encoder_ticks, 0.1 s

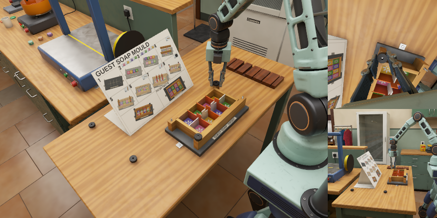R joints 32 31 12 109 -9 40 42, 458 -178 91, 0 0 -100, -84 -54 0, 26. Torso joints 410. Base. Camera -33 522 774, 56 -44 -70, -69 -72 -10
2418,2402,2186,3293,1941,2508,2527,26,410,0,0,2048

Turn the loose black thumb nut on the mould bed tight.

2401,2400,2165,3293,1957,2507,2588,0,410,0,0,2048
